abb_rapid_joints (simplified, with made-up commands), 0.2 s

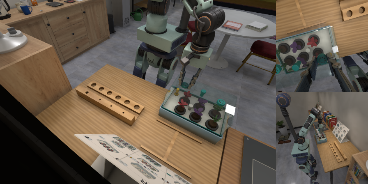R joints -14 41 52 106 -35 55 73, 298 376 211, -7 -2 -100, 14 -99 1, 32. Torso joints 443. Camera 812 505 644, -53 -43 -73, -65 76 3
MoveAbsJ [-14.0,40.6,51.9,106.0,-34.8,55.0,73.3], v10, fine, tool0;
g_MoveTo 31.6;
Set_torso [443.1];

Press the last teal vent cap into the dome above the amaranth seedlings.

MoveAbsJ [-13.8,40.5,52.0,106.2,-34.8,54.6,73.3], v10, fine, tool0;
g_MoveTo 19.8;
